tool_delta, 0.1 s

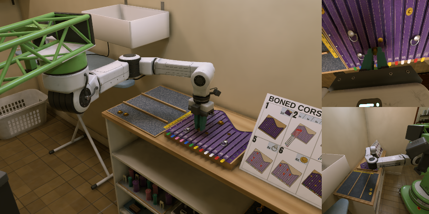R 145 675 1052, 0 100 0, 72 0 -69, 15. Base. Camera 752, -1 48 88, 100 3 0

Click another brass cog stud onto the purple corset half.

R504518499500501501485 B500500500
